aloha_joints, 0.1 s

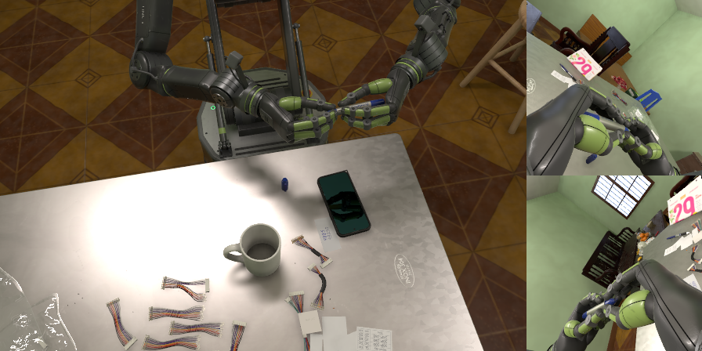R joints 40 18 -39 98 -135 24 -91, 572 62 966, 10 99 7, 99 -10 -2, 2, tips 16 37 124, 24 55 125, 6 53 125, -10 42 57, -22 41 52. L joints 44 43 -36 97 98 -31 49, 571 96 971, 1 -99 -10, -100 -1 -1, 6, tips 15 -36 124, 24 -56 125, 6 -58 125, -9 -41 60, -21 -40 54. Torso joints 290. Camera 1113 -129 1689, -51 5 -86, 16 99 -4
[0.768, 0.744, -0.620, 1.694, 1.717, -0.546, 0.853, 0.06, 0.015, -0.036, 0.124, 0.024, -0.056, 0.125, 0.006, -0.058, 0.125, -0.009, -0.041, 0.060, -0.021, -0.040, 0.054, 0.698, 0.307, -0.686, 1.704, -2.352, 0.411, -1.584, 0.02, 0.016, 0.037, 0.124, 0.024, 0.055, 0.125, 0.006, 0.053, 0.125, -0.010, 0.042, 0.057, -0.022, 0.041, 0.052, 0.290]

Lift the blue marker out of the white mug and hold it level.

[0.769, 0.744, -0.620, 1.693, 1.718, -0.547, 0.853, 0.00, 0.016, -0.046, 0.121, 0.023, -0.052, 0.124, 0.005, -0.053, 0.122, -0.010, -0.041, 0.058, -0.021, -0.041, 0.053, 0.698, 0.308, -0.685, 1.705, -2.351, 0.411, -1.583, 0.00, 0.015, 0.040, 0.124, 0.024, 0.053, 0.125, 0.006, 0.051, 0.125, -0.010, 0.042, 0.057, -0.021, 0.040, 0.053, 0.290]
